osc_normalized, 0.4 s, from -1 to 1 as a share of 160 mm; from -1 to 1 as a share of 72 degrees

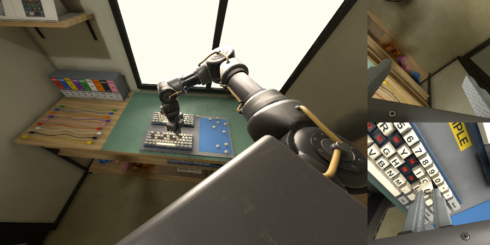R 484 -239 861, -13 -8 -99, 54 -84 0, 13. L 432 450 1195, 0 0 -100, 0 100 0, 110. Head -33 50. Camera 116 -41 1457, 54 -35 -77, -54 -84 0

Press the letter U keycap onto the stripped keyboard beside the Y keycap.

[0.110, 0.139, -0.087, -0.002, -0.005, 0.188, 0.94, 0.000, 0.000, 0.000, 0.000, 0.000, 0.000, -1.00, 0.000, 0.000]
